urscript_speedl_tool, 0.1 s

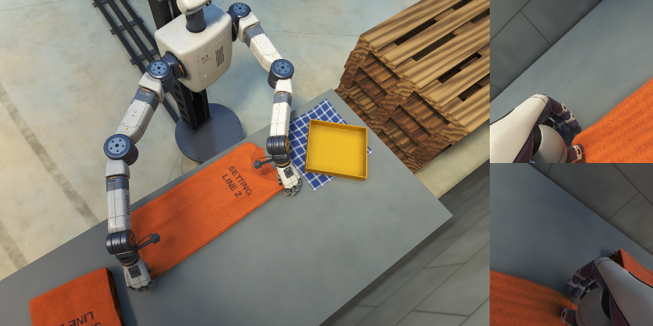R -331 1177 60, 0 100 0, 33 0 -94, 22, tips 15 28 124, 21 66 127, 4 65 125, -13 65 121, -29 67 109. L 182 1177 410, 0 100 0, -52 0 85, 24, tips 15 -28 124, 22 -67 126, 4 -66 125, -13 -67 122, -28 -68 110. Base. Camera 2006, 2 91 40, 100 -2 0

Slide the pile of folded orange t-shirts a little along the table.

speedl(in_tool([0.002, 0.003, -0.080, 0.00, 0.00, 0.00]), a=5) # right
rq_move(170) # right
set_thumb([0.003, 0.015, 0.003]) # right
set_index([0.000, 0.000, 0.000]) # right
set_middle([0.000, 0.000, 0.000]) # right
set_ring([0.000, 0.000, 0.000]) # right
set_little([0.005, 0.017, 0.000]) # right
speedl(in_tool([-0.004, -0.006, -0.083, 0.00, 0.00, 0.00]), a=5) # left
rq_move(170) # left
set_thumb([0.000, -0.011, -0.001]) # left
set_index([0.004, 0.018, 0.002]) # left
set_middle([-0.002, 0.016, 0.003]) # left
set_ring([0.000, 0.000, 0.000]) # left
set_little([0.001, -0.015, -0.001]) # left
set_base([0.000, 0.000, 0.00])
